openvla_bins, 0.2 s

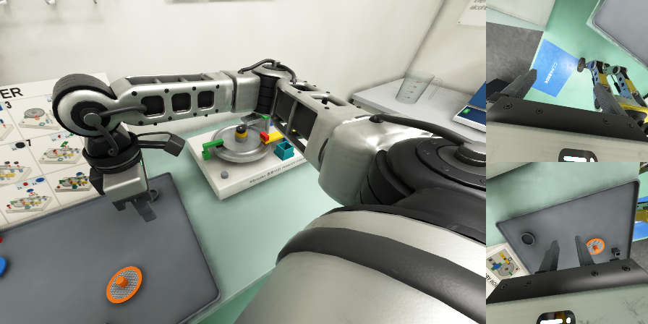R -185 87 370, 1 74 67, 47 59 -66, 32. L -428 358 -64, 0 74 67, 68 -49 55, 110. Base. Head -47 42. Camera 420, 0 -74 -67

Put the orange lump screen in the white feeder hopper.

115 155 107 127 130 129 74 128 128 128 128 128 128 255 128 128 128 128 128
